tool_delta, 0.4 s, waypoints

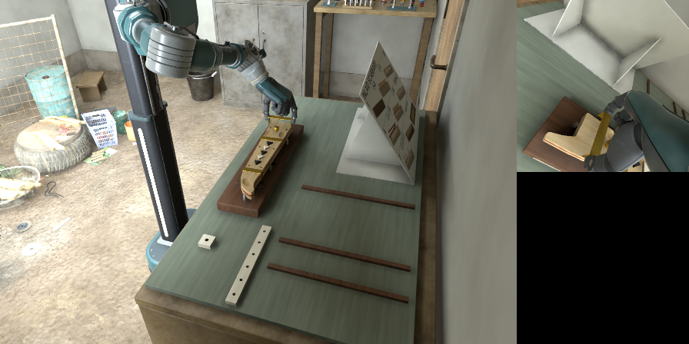R 42 599 1107, -1 100 0, 94 1 -35, 47, tips 15 5 125, 15 89 126, 6 46 62, -10 43 56, -22 42 51. Base. Camera 700, -3 59 81, 100 4 0

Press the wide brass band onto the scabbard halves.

R501499503500502500485t502534495i503465495m500500500r500500500l500500500 B500500500
